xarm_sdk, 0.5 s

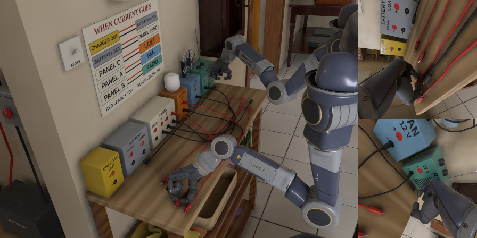R 597 -462 61, -14 -39 -91, 99 0 -15, 8, tips 18 30 106, 18 64 108, 7 44 74, -10 40 66, -21 39 59. L 455 296 3, 1 55 -84, -100 2 0, 2, tips 16 -33 107, 19 -55 110, 6 -45 63, -11 -43 56, -22 -42 50. Base. Camera 61 919 757, 43 -74 -52, -88 -46 -7
right.set_servo_cartesian([597.4, -462.3, 60.5, -170.4, 22.9, 93.8])
right.set_gripper_position(74)
right.move_thumb(17.9, 30.4, 106.5)
right.move_index(17.7, 63.5, 108.3)
right.move_middle(6.5, 43.8, 73.7)
right.move_ring(-10.0, 40.0, 65.8)
right.move_little(-21.0, 39.3, 59.4)
left.set_servo_cartesian([454.6, 296.1, 2.5, 179.9, 33.2, -91.4])
left.set_gripper_position(17)
left.move_thumb(16.4, -33.2, 107.4)
left.move_index(18.5, -55.2, 110.0)
left.move_middle(6.4, -44.9, 62.8)
left.move_ring(-10.5, -42.7, 55.6)
left.move_little(-22.0, -41.8, 50.4)
base.move(0.0, 0.0, 0.0)

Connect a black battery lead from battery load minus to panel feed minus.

right.set_servo_cartesian([597.7, -462.0, 60.6, -170.4, 22.9, 93.8])
right.set_gripper_position(75)
right.move_thumb(17.8, 30.2, 106.5)
right.move_index(17.7, 63.3, 108.3)
right.move_middle(6.5, 43.9, 73.9)
right.move_ring(-10.0, 39.9, 65.7)
right.move_little(-21.5, 39.2, 58.9)
left.set_servo_cartesian([454.1, 297.1, 0.4, 179.8, 33.1, -91.4])
left.set_gripper_position(64)
left.move_thumb(16.2, -28.9, 107.4)
left.move_index(17.4, -59.3, 109.8)
left.move_middle(6.4, -44.2, 62.3)
left.move_ring(-10.8, -43.0, 55.4)
left.move_little(-21.5, -41.6, 50.6)
base.move(0.3, 0.0, 0.0)
